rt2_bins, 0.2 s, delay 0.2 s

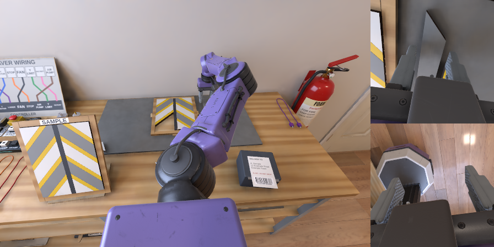R 377 -312 146, 0 0 -100, 0 -100 0, 94. L 219 808 40, 0 0 -100, 100 3 0, 46. Base. Head 86 45. Camera 56 81 593, 5 71 -71, 100 -7 0

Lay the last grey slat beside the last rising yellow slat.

0 128 128 128 128 128 128 0 129 127 127 128 128 128 130 128 128 128 128 128
